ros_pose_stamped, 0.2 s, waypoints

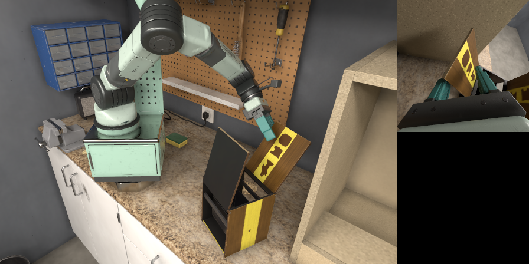R 179 487 299, 62 40 -67, 76 -52 39, 58. Camera 864 230 697, -87 4 -49, 4 100 1
pose: {position: {x: 0.1787, y: 0.4875, z: 0.2988}, orientation: {x: -0.771, y: -0.491, z: -0.407, w: 0.003}}
gripper: {position: 0.0581}

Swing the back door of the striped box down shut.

pose: {position: {x: 0.1675, y: 0.5013, z: 0.2868}, orientation: {x: -0.717, y: -0.527, z: -0.456, w: -0.024}}
